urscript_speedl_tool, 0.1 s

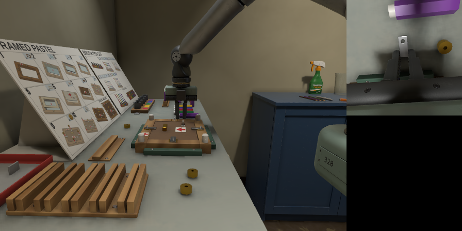R 29 207 800, 0 100 0, 100 0 -3, 13. Base. Camera 219, 0 23 97, 100 0 0

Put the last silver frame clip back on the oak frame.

speedl(in_tool([-0.002, 0.000, -0.101, 0.00, 0.00, 0.00]), a=5)
rq_move(255)
set_base([0.000, 0.000, 0.00])
